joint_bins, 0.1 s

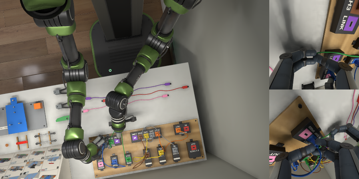R joints 8 19 93 16 -89 -143, 595 -179 44, -14 60 -78, -81 38 44, 0, tips 0 -6 127, 12 11 131, -12 0 126. L joints -43 11 98 -32 -64 -133, 530 -117 16, 24 -14 -96, 97 0 24, 0, tips 0 6 130, 12 -3 131, -12 -2 130. Torso joints 575. Base. Camera 461 -22 1401, -7 2 -100, 18 98 0

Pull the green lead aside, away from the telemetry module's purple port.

128 128 126 129 129 126 1 128 128 128 128 128 128 128 128 128 128 128 128 128 128 128 0 128 128 128 128 128 128 128 128 128 128 128 128 128
